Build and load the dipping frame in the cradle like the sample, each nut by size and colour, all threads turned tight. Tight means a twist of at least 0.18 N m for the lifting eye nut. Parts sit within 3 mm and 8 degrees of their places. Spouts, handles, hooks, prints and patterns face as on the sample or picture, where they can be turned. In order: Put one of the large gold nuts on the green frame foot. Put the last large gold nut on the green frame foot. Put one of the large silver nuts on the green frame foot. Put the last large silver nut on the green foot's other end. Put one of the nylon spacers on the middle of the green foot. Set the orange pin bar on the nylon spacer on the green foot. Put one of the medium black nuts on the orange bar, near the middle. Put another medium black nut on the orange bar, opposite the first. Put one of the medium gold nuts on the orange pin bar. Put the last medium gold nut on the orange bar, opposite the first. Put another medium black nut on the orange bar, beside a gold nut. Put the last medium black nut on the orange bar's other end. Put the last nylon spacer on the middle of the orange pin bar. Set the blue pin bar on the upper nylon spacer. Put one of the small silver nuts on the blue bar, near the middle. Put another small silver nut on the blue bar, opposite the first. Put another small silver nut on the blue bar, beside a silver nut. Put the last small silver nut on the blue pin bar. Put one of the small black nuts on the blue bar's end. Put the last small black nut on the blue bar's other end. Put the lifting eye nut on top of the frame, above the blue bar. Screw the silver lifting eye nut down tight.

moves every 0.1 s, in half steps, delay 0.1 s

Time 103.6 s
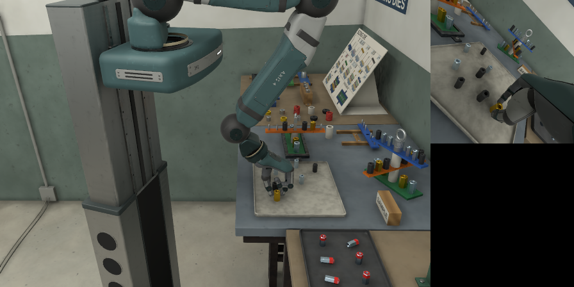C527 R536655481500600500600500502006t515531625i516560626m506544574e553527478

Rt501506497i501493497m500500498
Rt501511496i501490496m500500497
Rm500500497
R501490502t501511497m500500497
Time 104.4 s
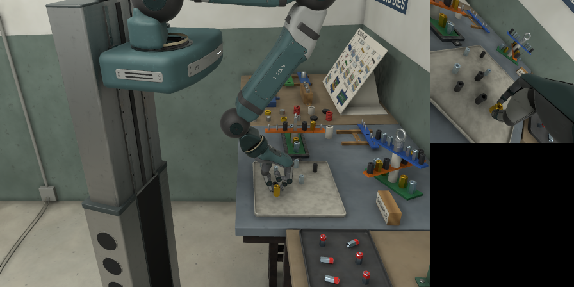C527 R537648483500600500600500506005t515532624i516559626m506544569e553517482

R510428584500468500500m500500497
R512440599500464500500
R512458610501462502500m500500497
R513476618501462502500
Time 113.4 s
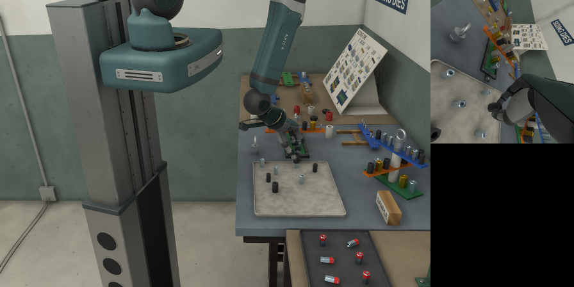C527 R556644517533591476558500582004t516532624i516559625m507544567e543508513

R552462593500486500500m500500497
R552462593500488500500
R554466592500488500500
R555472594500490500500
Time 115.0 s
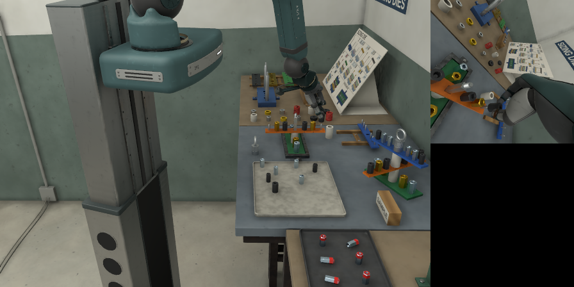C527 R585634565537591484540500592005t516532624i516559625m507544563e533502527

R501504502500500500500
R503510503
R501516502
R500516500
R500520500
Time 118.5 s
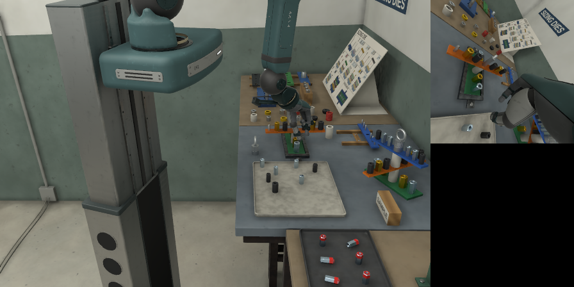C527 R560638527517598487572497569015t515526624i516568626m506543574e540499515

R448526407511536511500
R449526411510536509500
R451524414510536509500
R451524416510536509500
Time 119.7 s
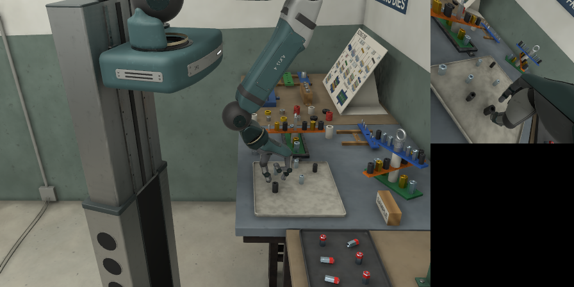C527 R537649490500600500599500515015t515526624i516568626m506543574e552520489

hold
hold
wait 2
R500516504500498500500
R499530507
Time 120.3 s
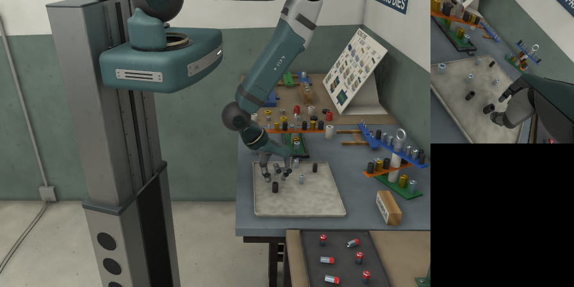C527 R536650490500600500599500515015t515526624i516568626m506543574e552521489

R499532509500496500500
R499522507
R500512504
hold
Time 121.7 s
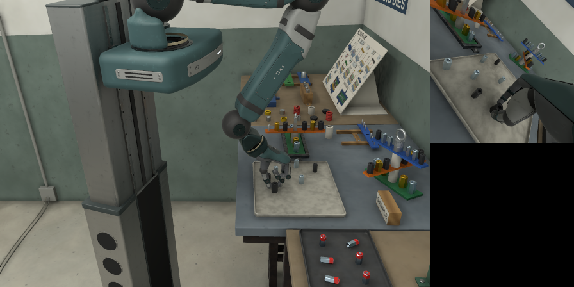C527 R536655491500600500599500517006t515530624i516559626m506543574e552526490

Rt502510497i502491496m500500497
Rt502511497i502490497
R500490500t501512497i501490497m500500497
R500472504500498500500t501511497m500500497
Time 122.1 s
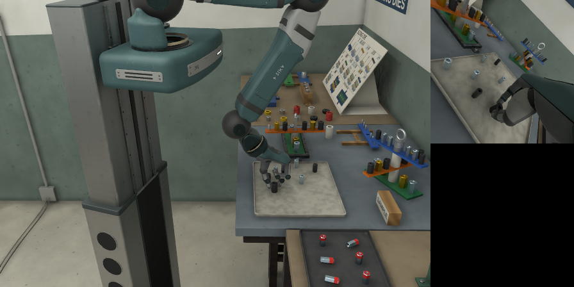C527 R536655491500600500599500517005t515531624i516558626m506543572e552525490

R501456523500490500500i501489496m500500497
R503446551500480500500m500500497
R503446578500470500500
R505450597500466500500t502510497m500500497
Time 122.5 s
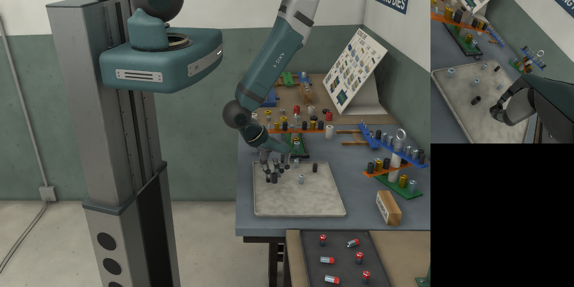C527 R537646498500600500596500526005t515531624i516558626m506544568e549514500

R505460608500464500500
R504468613500464500500
R506476616500466500500m500500497
R505480619501470502500
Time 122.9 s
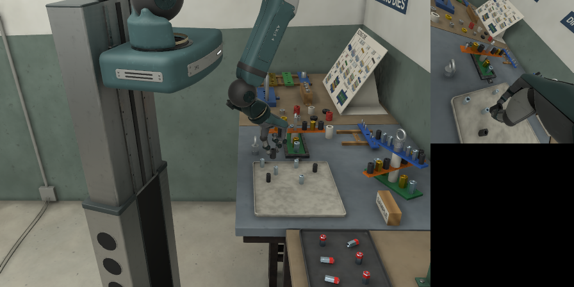C527 R538639519500600499587500550005t516531624i516558625m506544566e538501518

R505482619503472501500
R504484617502474499500m500501499
R504486617502476499500
R504490617500476500500
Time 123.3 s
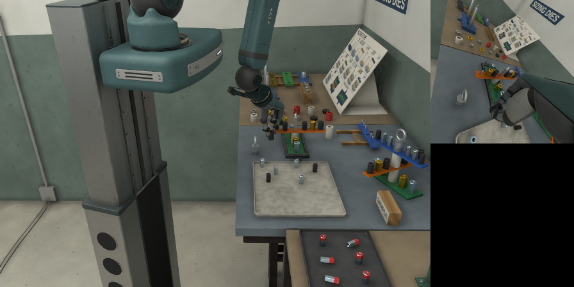C527 R539636540500600500577500564005t516531624i516558625m507544563e530496528

R502492607500480500500
R500496586500486500500
R500498560502492499500
R500498537502494499500
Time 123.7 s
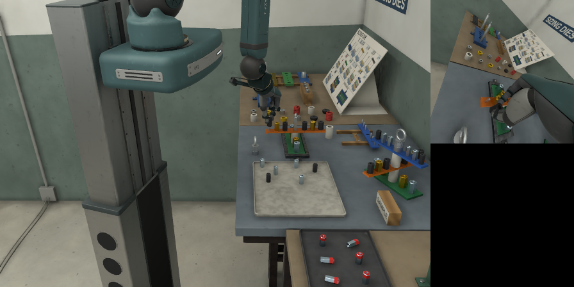C527 R540634561500600499567501574005t516531624i516558625m507545563e521493535

R499500520
hold
R498500501
hold
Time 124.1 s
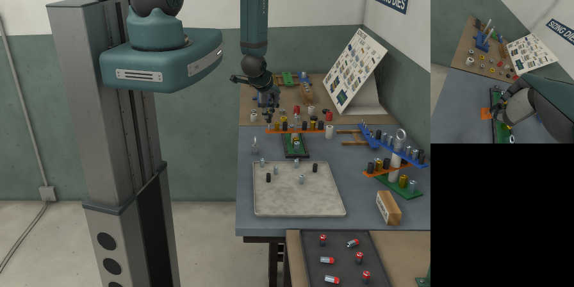C527 R540634567500600500565500576005t516531624i516558625m507545563e520494537

hold
hold
R500506500
R503512501
R503516501
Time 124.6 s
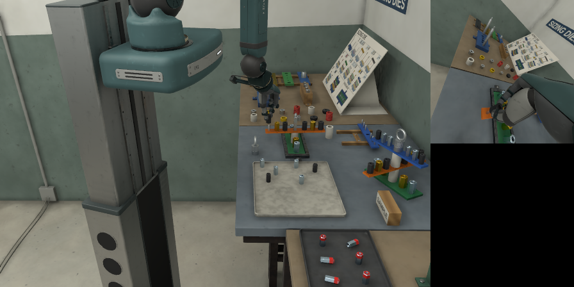C527 R540635567500600500565500576005t516531624i516558625m507545563e520495537

R501516502
R500518500
R499522498
R500518500
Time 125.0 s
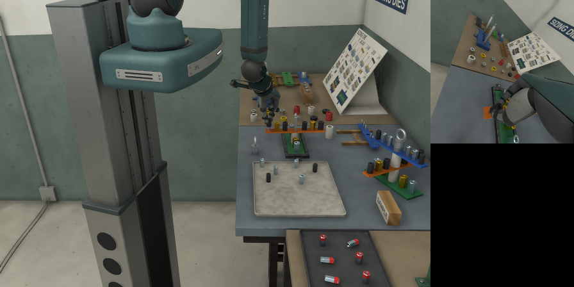C527 R540639567500600500565500576005t516531624i516558625m507545563e521498538

R501514502
R499510503
R498508501
R500504500
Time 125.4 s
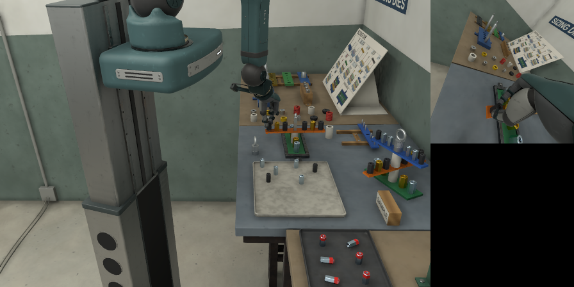C527 R541642567500600500565500576005t516531624i516558625m507545563e521501539

R500502500
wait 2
Rt501509498i501493498
Rt500503499i500498499
Rt500499500i500501500
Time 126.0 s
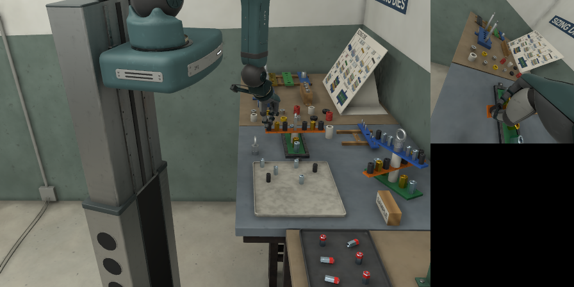C527 R541642567500600500565500576006t516531624i516558626m507545563e521501539

Rt500497500i500503500
Rt500495500i499504500
Rt500489500i499513499m500498503
Rt500493500i500511500m500497505
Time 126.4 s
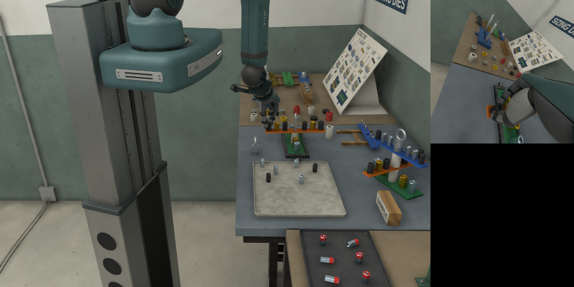C527 R541642567500600500565500576014t515525624i515564625m507544564e521501539

Rt500497500i500507500m500500506
Rm500500506
Rm500501506
R500496500
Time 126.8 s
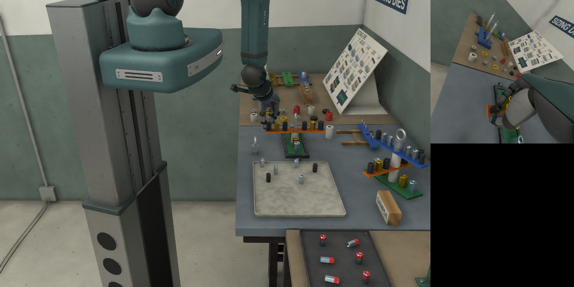C527 R541642567500600500565500576020t515522624i515571625m507543571e521501539

R503482501
R508466510m500500501
R527458535501502502500
R549462558501504504500
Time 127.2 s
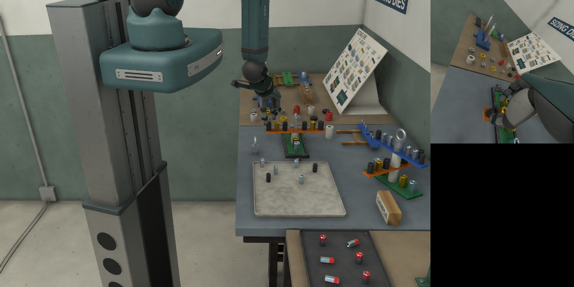C527 R542638569500600500565500576020t515522624i515571625m507543573e521498538

R575476565503510503500
R594492557503514503500
R607508541504518505500
R612520526506522504500
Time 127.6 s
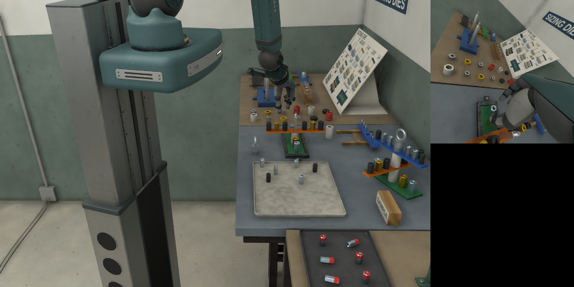C527 R558634581497600502570500571020t515522624i515571625m507543574e522497536

R614526510506524504500
R611532498505524502500
R609536482505524502500
R601540466504522500500
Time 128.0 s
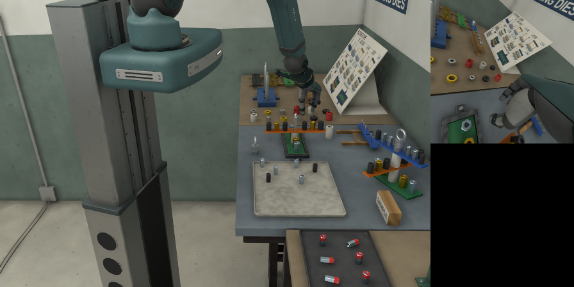C527 R583641583494600507582501557020t515522624i515571625m507543574e531512531

R582534458504518500500
R559528459502514499500
R536518471502510499500
R520512481
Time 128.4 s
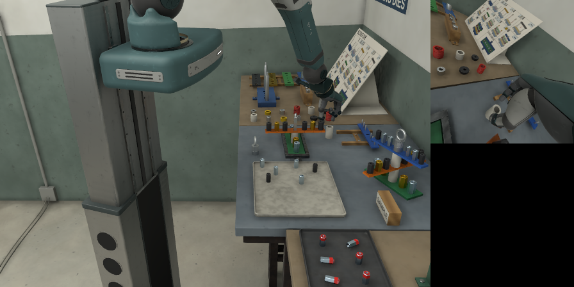C527 R596646576495599509588501548020t515522624i515571625m507543574e536520526

hold
hold
R501498497
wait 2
R500500500
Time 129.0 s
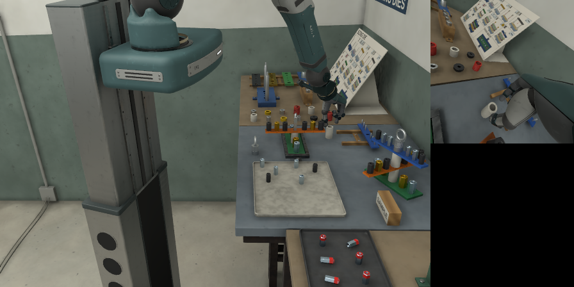C527 R597647575495599509588500547020t515522624i515571625m507543574e537521526

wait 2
R497514503
R497526508
R495528509
R496520506
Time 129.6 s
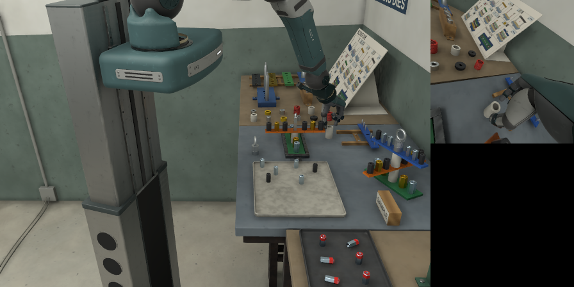C527 R597651576495599509588500547020t515522624i515571625m507543574e537525526

R497512503500500500500
hold
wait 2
Rt500504500i500495500
hold
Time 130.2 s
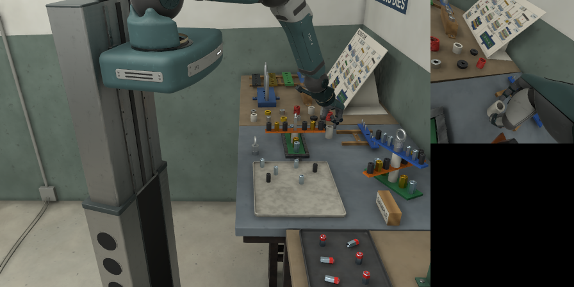C527 R596653577495599509588500547020t515522624i515571625m507543574e536527526

Rt500504500i500495500
Rt500504500i500494500
hold
Rt499504500i500494500
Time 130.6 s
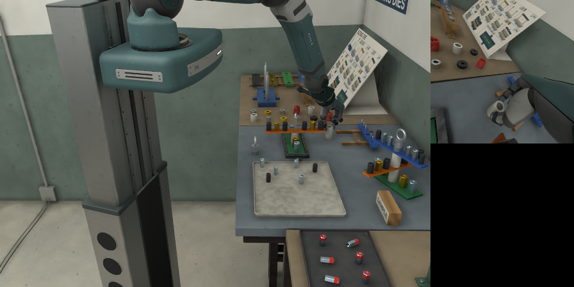C527 R596653577495599509588500547012t516527624i515565626m507543574e536527526

Rt500502500i501497499
Rt500506499i501493498m500500499
Rt501510497i502490496m500500497
hold
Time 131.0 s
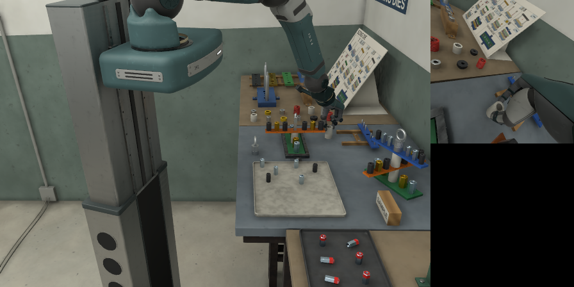C527 R596653577495599509588500547011t515527625i516563626m507543574e536527526

R500490500t501512497i501489497m500500497
R499474498m500500497
R490454496m500500497
R475438491500498500500m500500497
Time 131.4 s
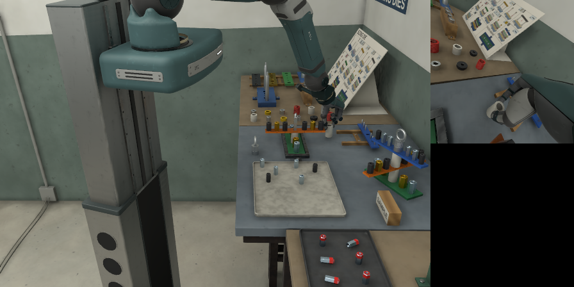C527 R596649577495599509588500547010t515528624i515563625m507543569e536522526

R463426489
R454418486500496500500m500500497
R445416481498496501500
R437418478498496501500m500500497
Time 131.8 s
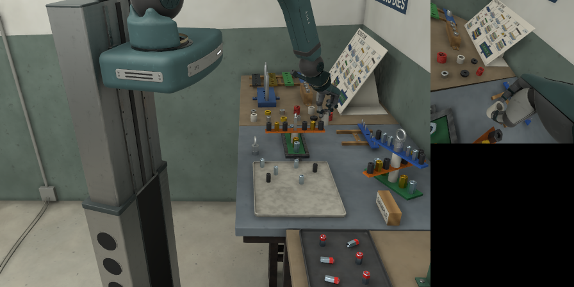C527 R588634574495599510587499549010t515528624i515563625m507544566e533502526

R426430476498496501500
R414448474498494501500
R414468474498494501500t502511497m500501499
R426486478498494501500
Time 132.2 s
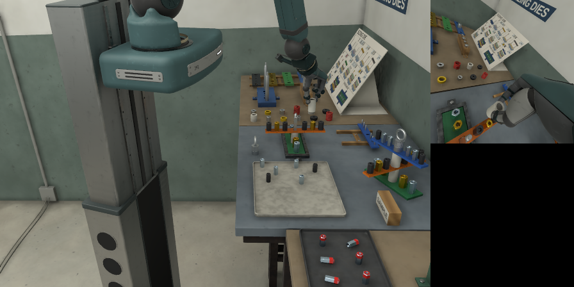C527 R573621569495599509585499552010t515528624i515563625m507544564e527486525

R447498485
R468502491501498502500
R483502496
hold
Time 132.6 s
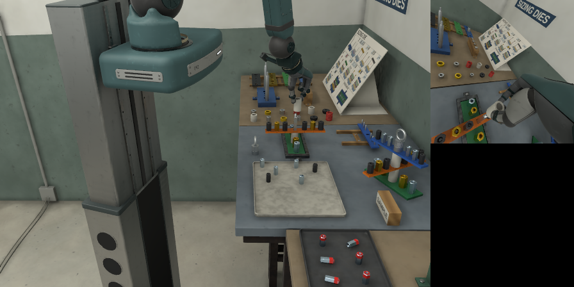C527 R563620566494599509584500554010t516528624i515563625m507544563e525484526

hold
hold
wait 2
R501506502
R501514502
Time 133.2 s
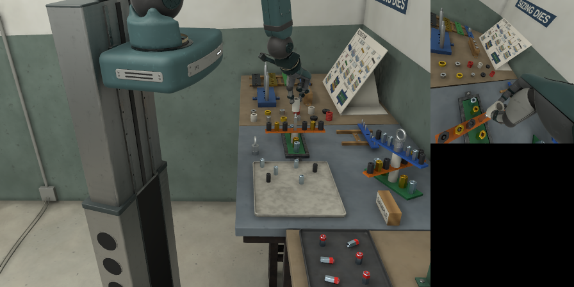C527 R563620566494599509584500554010t516529624i515563625m507544563e525484526

R501518502
R500520500
R499524498
R499528498
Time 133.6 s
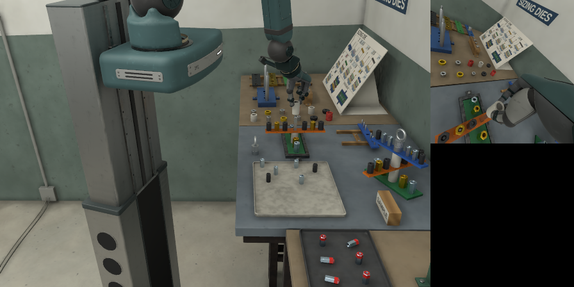C527 R563624566494599509584500554010t516529624i515563626m507544563e526488527

R502528499
R500530500
R500530500
R500530500
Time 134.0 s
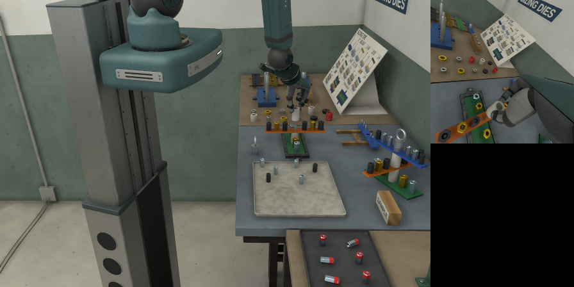C527 R563630566494599509584500554010t516529624i515563626m507544563e528494529

R499530498
R500528500
R500524500
R500518500
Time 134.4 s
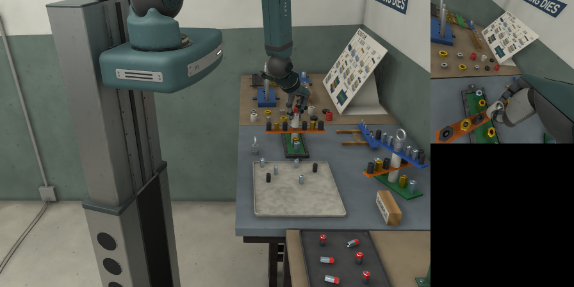C527 R563636566494599509584500554010t516529624i515563626m507544563e529499530

R499512498
hold
hold
Rt500508498i501492498
R500500500t500503499i500497499
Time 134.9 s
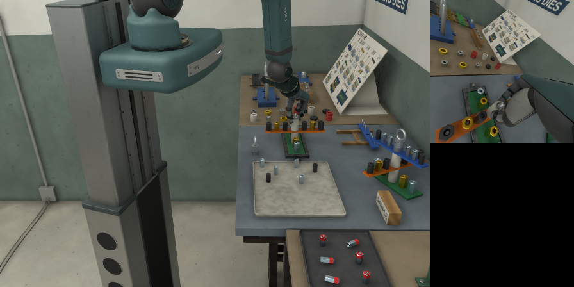C527 R563638566494599509584500554011t516528624i515563626m507544563e530500530

R500498500t500499500i500501500
Rt500497500i500503500
Rt500495500i500505500
Rt500493500i500508500m500501503
Rt500496500i500506500m500498507
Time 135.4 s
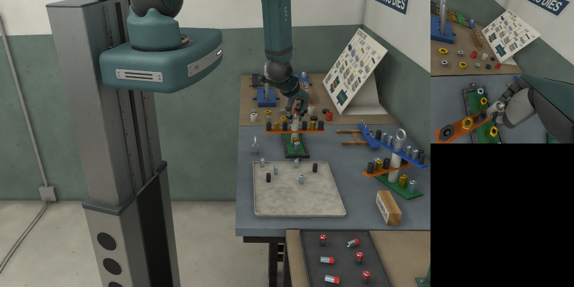C527 R563638566494599509584500554018t515523624i515569626m507545564e530500530

Rt500499500i500503500m499498508
R500498500m499499507
R500488500m499501505
R499478498m500500502
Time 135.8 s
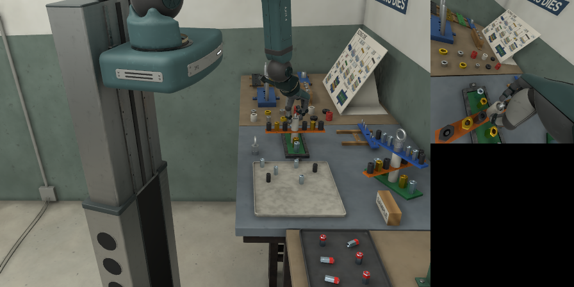C527 R563638566494599509584500554020t515522624i515572626m506543572e530500530

R500470500m500501502
R500470500
R500476500
R500486500
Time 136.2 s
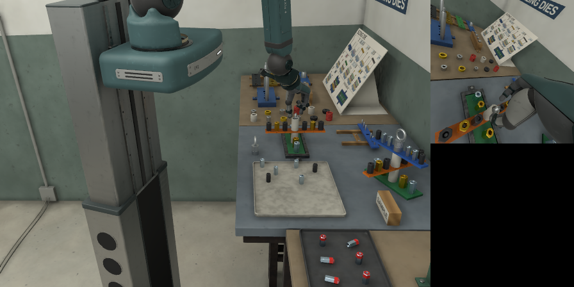C527 R563632566494599509584500554021t515522624i515572626m506544574e528494529

R500492500
hold
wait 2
B500500501
B500500505
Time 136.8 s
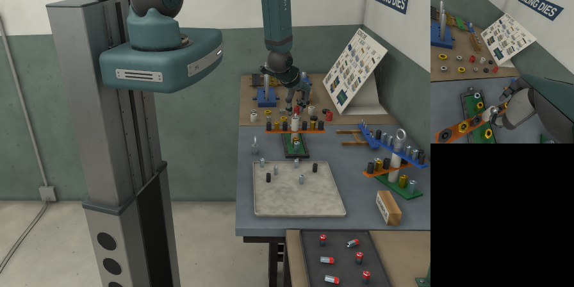C527 R563631566494599509584500554021t515522624i515572626m506544574e528493528

B500500512
B500500519
B500500526
B500500532
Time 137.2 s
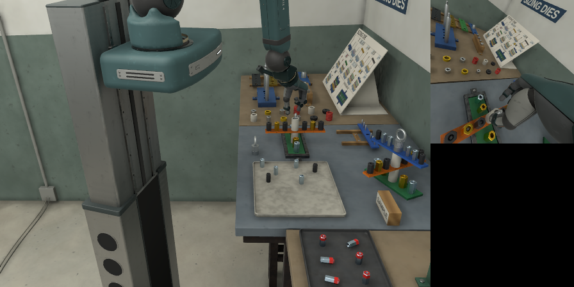C527 R560631570494599509582500558021t515522624i515572626m506544574e526493532

R498500501500498500500 B500500538
B500500543
B500500549
R500500500500500500500 B500500554
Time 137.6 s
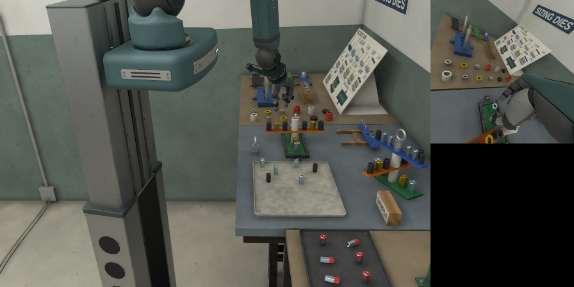C527 R549631582493599508574500567021t515522624i515572626m506544574e519493540

B500500559
B500500564
B500500568
B500500573
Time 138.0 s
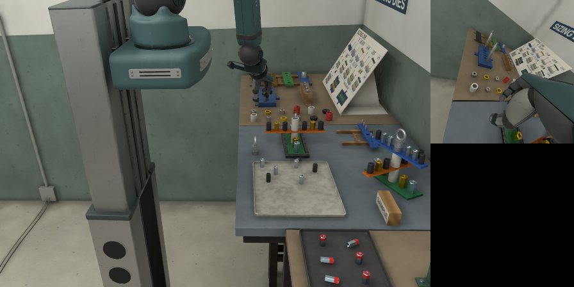C527 R530631597492599506562500579021t515522624i515572626m506544574e507493551

B500500577
R497500499 B500500580
B500500582
B500500585
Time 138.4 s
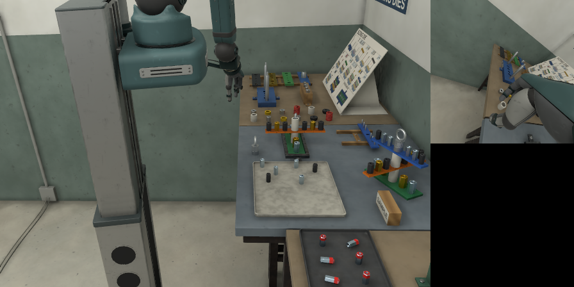C527 R503631610490599504543500590021t515522624i515572626m506544574e490493561

B500500588
B500500589
B500500590
B500500590
